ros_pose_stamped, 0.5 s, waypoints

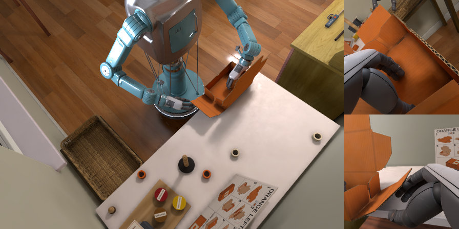R 406 -241 861, 30 74 -60, 94 -13 31, 27, tips 15 26 124, 21 68 125, 4 68 125. L 484 38 817, 4 0 -100, -4 100 -1, 67, tips 15 -6 125, 21 -87 126, 4 -88 125. Base. Camera 863 -659 2021, -37 23 -90, 70 71 -11
right_pose: {position: {x: 0.4057, y: -0.2413, z: 0.8606}, orientation: {x: -0.627, y: -0.636, z: -0.416, w: 0.171}}
right_gripper: {position: 0.0271}
right_thumb: {thumb_x: 0.0146, thumb_y: 0.0258, thumb_z: 0.1242}
right_index: {index_x: 0.0207, index_y: 0.0678, index_z: 0.1254}
right_middle: {middle_x: 0.0042, middle_y: 0.0681, middle_z: 0.1249}
left_pose: {position: {x: 0.4838, y: 0.0382, z: 0.8173}, orientation: {x: -0.019, y: 1.000, z: -0.002, w: 0.019}}
left_gripper: {position: 0.0669}
left_thumb: {thumb_x: 0.0155, thumb_y: -0.0059, thumb_z: 0.1246}
left_index: {index_x: 0.0209, index_y: -0.0875, index_z: 0.1257}
left_middle: {middle_x: 0.0038, middle_y: -0.0882, middle_z: 0.1252}
base: {forward: 0.0000, left: 0.0000, turn_left: 0.000}

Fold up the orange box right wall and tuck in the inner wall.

right_pose: {position: {x: 0.4218, y: -0.2049, z: 0.9018}, orientation: {x: -0.429, y: -0.838, z: -0.328, w: 0.078}}
right_gripper: {position: 0.0278}
right_thumb: {thumb_x: 0.0147, thumb_y: 0.0256, thumb_z: 0.1242}
right_index: {index_x: 0.0208, index_y: 0.0686, index_z: 0.1249}
right_middle: {middle_x: 0.0043, middle_y: 0.0683, middle_z: 0.1249}
left_pose: {position: {x: 0.4828, y: 0.0394, z: 0.8073}, orientation: {x: -0.016, y: 1.000, z: 0.002, w: 0.022}}
left_gripper: {position: 0.0454}
left_thumb: {thumb_x: 0.0157, thumb_y: -0.0225, thumb_z: 0.1236}
left_index: {index_x: 0.0211, index_y: -0.0779, index_z: 0.1250}
left_middle: {middle_x: 0.0047, middle_y: -0.0822, middle_z: 0.1243}
base: {forward: -0.0003, left: -0.0003, turn_left: 0.000}
